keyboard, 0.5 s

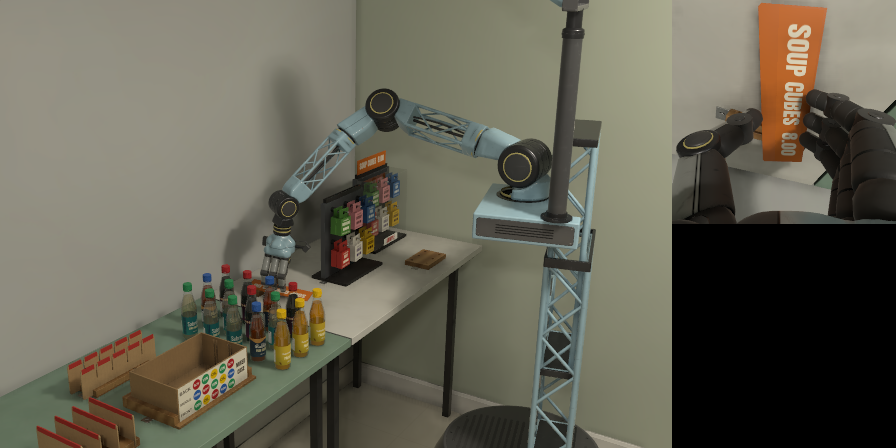R -198 1050 2554, -9 100 4, -27 2 -96, 51, tips 0 -40 176, 30 35 178, 0 35 177, -30 33 176. Base. Camera 1901, 0 31 95, 100 0 0

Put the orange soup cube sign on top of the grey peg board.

> a2 f1 w1 z11 thumb 0 -7 1 index 0 5 1 middle 0 5 1 ring 0 5 1
